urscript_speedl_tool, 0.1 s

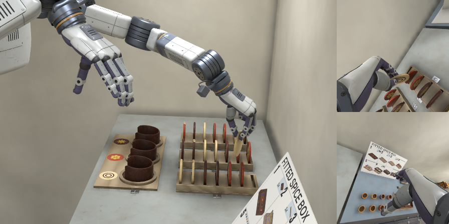R -123 295 937, 0 100 0, 90 0 -44, 96, tips 15 -12 123, 21 106 124, 4 106 125, -13 107 122, -28 104 102. L 220 537 1338, 5 98 19, -93 -3 37, 2, tips 15 -36 124, 24 -53 126, 6 -54 125, -9 -41 58, -21 -40 52. Base. Camera 1511, 1 33 94, 100 -2 0

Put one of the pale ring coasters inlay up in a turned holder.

speedl(in_tool([0.000, 0.000, 0.000, 0.00, 0.00, 0.00]), a=5) # right
rq_move(0) # right
set_thumb([0.000, 0.000, 0.000]) # right
set_index([0.000, 0.000, 0.000]) # right
set_middle([0.000, 0.000, 0.000]) # right
set_ring([0.000, 0.000, 0.000]) # right
set_little([0.000, 0.000, 0.000]) # right
speedl(in_tool([0.099, 0.199, -0.007, -0.05, -0.88, 1.53]), a=5) # left
rq_move(255) # left
set_thumb([0.000, 0.000, 0.000]) # left
set_index([0.000, 0.000, 0.000]) # left
set_middle([0.000, 0.000, 0.000]) # left
set_ring([-0.010, -0.007, -0.004]) # left
set_little([0.000, 0.000, 0.000]) # left
set_base([0.000, 0.000, 0.00])
